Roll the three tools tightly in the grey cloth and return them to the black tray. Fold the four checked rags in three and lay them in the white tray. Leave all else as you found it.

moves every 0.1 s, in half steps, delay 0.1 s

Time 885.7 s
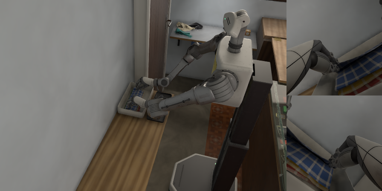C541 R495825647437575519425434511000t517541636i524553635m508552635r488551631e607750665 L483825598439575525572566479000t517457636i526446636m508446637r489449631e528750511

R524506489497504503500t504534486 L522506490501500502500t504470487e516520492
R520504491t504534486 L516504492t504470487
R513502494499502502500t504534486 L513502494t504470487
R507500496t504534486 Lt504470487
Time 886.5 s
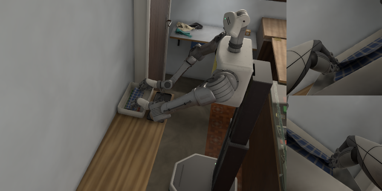C541 R501827646435574519427433514000t517541636i524553635m508552635r488551631e610752665 L488827596438574526571567479000t517457636i526446636m508446637r489449631e530754509

R502498499495502483500t502519492i500499499m499502498r500508501 L501498498495500483500t501484493i497505497m498500497r500492501
R502494499490504470500t499497497i501513501m500517501r500519502 L501496498492500471500t499505498i501489501m499488499r500482501
R501490498487504466500t498485498i501521500m500521501r500521500 L501492496491500465500t497516499i502481500m499483500r500480500
R501488496487504466500t497480499i500520500m500517500e483466523 L501488496490500463500t497520500i501482499m500483500e465466486
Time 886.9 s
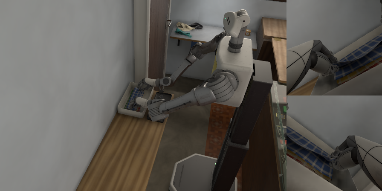C541 R501827646448584516418446519002t517543634i525560636m507562635r488564633e611750667 L488827596450584522581554476002t517458634i525440636m507439635r488436632e527751506

R503488495489504466500t498486500i499512499m500509499r500508499e469456525 L501486498489500466500t498513500i500488499m500489500r500492499e467462492
R503486495489504466500t499496500i499503500m500504500 L504488499489500466500i500496500e472466495
R501486498489504466500 L501488498491500465500e474466496
R501486498491504465500 L501486498491500465500
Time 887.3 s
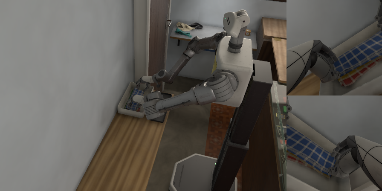C541 R502826645472596508408471526034t514526634i525576635m507575635r488576631e606741672 L490826596475596515592529473033t515474634i525424636m507425635r488425631e520744503

R503486497491502467500 L503486497492500469500
R503488497493502475500 L503488497491500475500
R506492498498502486500 L505492497494500487500
R505494497 L506492498
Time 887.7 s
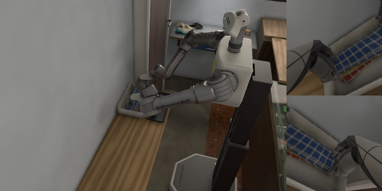C541 R503824645492600502405492529033t515526634i524575636m507576635r488576631e598730675 L491824596495600508596507472034t514474634i525424636m507425635r488424631e516738503

R505488497 L503488497
R503478497 L501480498
R499466498 L501466498
R499454498 L501454498e482472496
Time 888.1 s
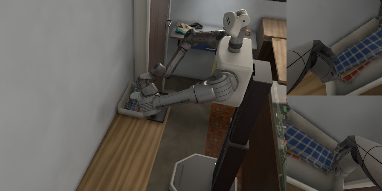C541 R504820644493600502404492529033t515526634i524575636m507576635r488576631e597726676 L491820596495600508596507472034t514474634i525424636m507425635r488424631e514735502

R501444498 L501446498e480466495
R501448498 L501448498e482468496
R501468498 L501468498
R501490498
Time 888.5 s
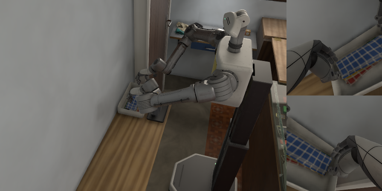C541 R504810644493600503405492529033t515526634i524575636m507576635r488576631e598720679 L491810595495600508596507472034t514474634i525424636m507425635r488424631e511730501

L501498498
hold
R503492497t500498500i500502500m500502500r500502500 L503492497t500502500i500498500m500497500r500497500
R512476497t499495500i500506500m500505500r500505500 L508478492t499506500i500494500m500494500r500494500
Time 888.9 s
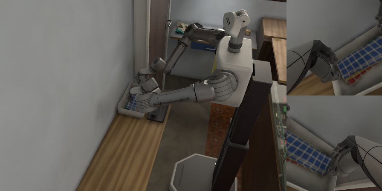C541 R504810644493600503404493529033t515526634i524575636m507576635r488576631e597720679 L491810595495600508596507472034t514474634i525424636m507425635r488424631e510729501

R520460499t499491500i500509500m500508500r500508500e506466513 L512462484t499509500i500491500m500491500r500491500
R527448499499500498500t498490500i500510500m500510500r500510500 L517448479498500499500t498510500i500490500m500490500r500490500
R531442498t498489500i500510500m500511500r500511500 L520442474t498510500i500490500m500489500r500489500e481464482
R534444497t498489500i500510500m500511500r500511500 L523446471498500499500t498511500i500489500m500489500r500489500e482464480
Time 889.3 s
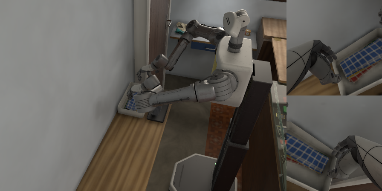C541 R508801645493600502404493529053t513516634i525586636m507586635r488586632e600713682 L494801592496600508596506472055t513485634i525414636m507413635r488413631e508725497

R537452500499500496500t498489500i500511500m500511500r500511500 L523452469498500499500t498511500i500489500m500489500r500489500
R541458499t498489500i500511500m500510500r500511500 L525458462497500497500t498511500i500489500m500490500r500489500
R545462498t498489500i500511500m500510500r500510500 L527464454497500497500t498511500i500490500m500490500r500489500
R551464499499500498500t498490500i500510500m500510500r500510500 L530464442t498510500i500490500m500490500r500490500
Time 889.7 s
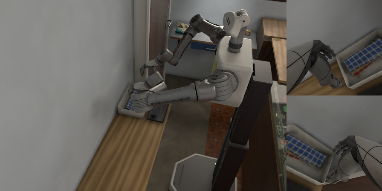C541 R517791645495600502404494529082t511502634i525600636m507600635r488601632e606705686 L499791585497600506596505472083t510499634i525399636m507399636r488398631e505719491

R558464499t499490499i500509499m500511500r501510500 L534464433496500499500t499509499i500491499m500490500r500491500e490476453
R564466498499498496500i500506499 L536466424495500497500t499506499i500494499r500494500e491472449
R568468499 L537468420495500497500e495476441
R570468498499500496500 L538470416e498478438
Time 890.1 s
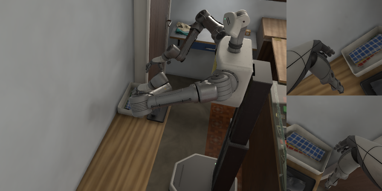C541 R530784645496600501404496528104t509491633i525612635m507612636r489612632e616697689 L506784570497600505596504471104t509509633i525389635m507388636r488388631e503714480

R568470499 L537472414495500497500
R568474499 L537474414
R566474499499500496500 L535474414495500497500
R562476500 L534478419e510480437
